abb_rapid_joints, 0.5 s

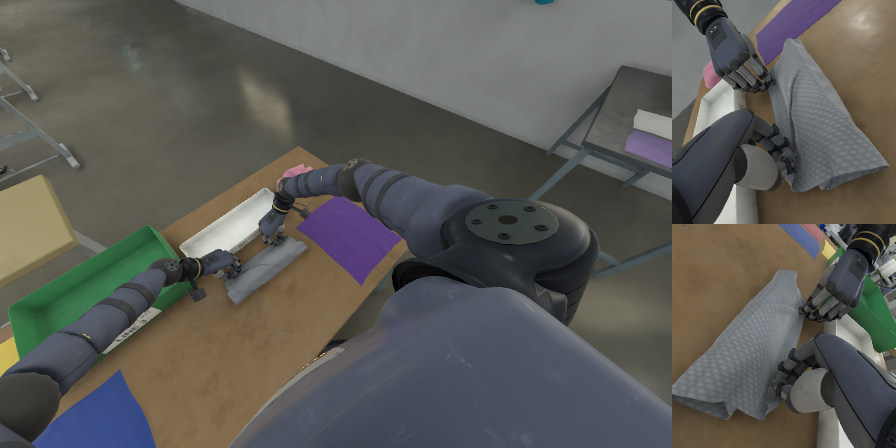R joints 61 19 -105 35 -39 54 75, 568 -146 18, 0 2 -100, -8 100 2, 0, tips 16 44 122, 21 57 125, 4 54 124, -12 52 122, -27 54 109. L joints 58 18 -98 52 117 -34 -69, 554 40 18, 1 -2 -100, -18 98 -2, 0, tips 16 -43 122, 21 -57 125, 5 -54 124, -13 -52 121, -27 -54 109. Torso joints 851. Base. Head -40 56. Camera 105 -46 750, 43 -36 -83, -64 -77 0
T_ROB_R: MoveAbsJ [61.1,18.9,-104.6,34.9,-39.3,54.2,75.1], vmax, fine, tool0;
T_ROB_R: g_MoveTo 0.0;
T_ROB_R: Set_thumb [16.0,44.1,122.2];
T_ROB_R: Set_index [21.2,56.8,125.2];
T_ROB_R: Set_middle [3.8,54.3,124.1];
T_ROB_R: Set_ring [-12.4,51.5,121.7];
T_ROB_R: Set_little [-27.3,53.5,109.2];
T_ROB_L: MoveAbsJ [58.2,17.7,-98.3,52.4,117.3,-34.1,-69.4], vmax, fine, tool0;
T_ROB_L: g_MoveTo 0.0;
T_ROB_L: Set_thumb [15.6,-43.4,121.8];
T_ROB_L: Set_index [21.1,-56.8,124.8];
T_ROB_L: Set_middle [4.5,-54.0,123.7];
T_ROB_L: Set_ring [-12.8,-52.2,121.3];
T_ROB_L: Set_little [-27.2,-54.1,109.1];
Set_torso [850.8];
Set_base [0.0,0.0,0.0];
Set_head [-39.8,55.9];

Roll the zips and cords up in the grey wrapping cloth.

T_ROB_R: MoveAbsJ [60.9,18.9,-104.6,34.7,-39.3,54.1,74.9], vmax, fine, tool0;
T_ROB_R: g_MoveTo 0.6;
T_ROB_R: Set_thumb [16.8,56.6,116.9];
T_ROB_R: Set_index [20.3,45.8,121.0];
T_ROB_R: Set_middle [4.2,51.4,122.8];
T_ROB_R: Set_little [-27.4,53.4,109.2];
T_ROB_L: MoveAbsJ [57.9,17.6,-98.2,52.4,117.2,-33.9,-69.5], vmax, fine, tool0;
T_ROB_L: Set_thumb [17.4,-56.3,116.8];
T_ROB_L: Set_index [20.1,-46.8,121.8];
T_ROB_L: Set_middle [4.6,-51.5,122.6];
T_ROB_L: Set_ring [-12.8,-51.2,121.3];
T_ROB_L: Set_little [-27.2,-53.1,109.1];
